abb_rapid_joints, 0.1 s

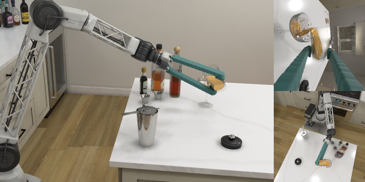R joints 58 17 103 -102 32 -141, 432 -998 1092, -3 -94 -34, -21 -32 92, 70. Torso joints 171. Camera -1350 -899 1800, 90 16 -40, 18 -98 2
MoveAbsJ [57.9,17.5,103.4,-102.3,32.5,-141.4], vmax, fine, tool0;
g_MoveTo 70.2;
Set_torso [171.0];

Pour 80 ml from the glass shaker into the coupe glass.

MoveAbsJ [57.6,17.5,103.6,-103.2,33.5,-141.6], vmax, fine, tool0;
g_MoveTo 61.5;
